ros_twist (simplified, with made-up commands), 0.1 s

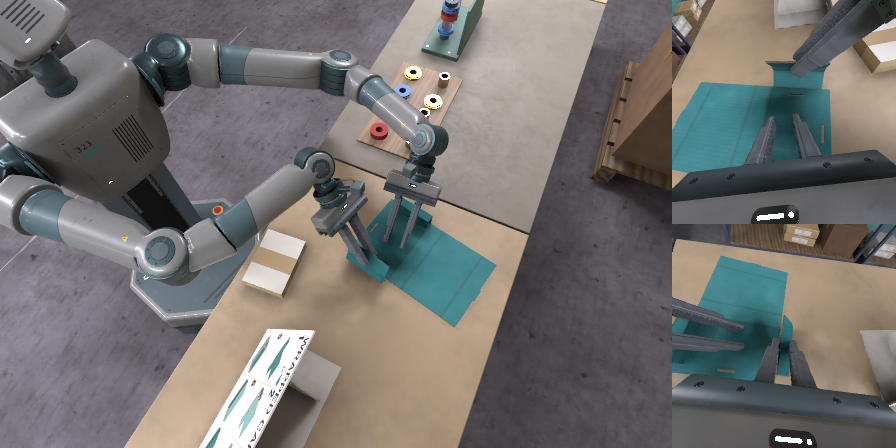R 737 194 946, 61 -8 -79, 1 -99 11, 19. L 756 290 899, 19 -67 -72, -96 -27 0, 32. Base. Camera 962 -132 1855, -33 34 -88, 77 64 -4

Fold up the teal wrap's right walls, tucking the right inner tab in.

right_twist: {linear: {x: 0.000, y: 0.000, z: 0.000}, angular: {x: 0.00, y: 0.00, z: 0.00}}
right_gripper: {position: 0.017}
left_twist: {linear: {x: 0.000, y: 0.000, z: 0.000}, angular: {x: 0.00, y: 0.00, z: 0.00}}
left_gripper: {position: 0.032}
cmd_vel: {linear: {x: 0.000, y: 0.000}, angular: {z: 0.00}}
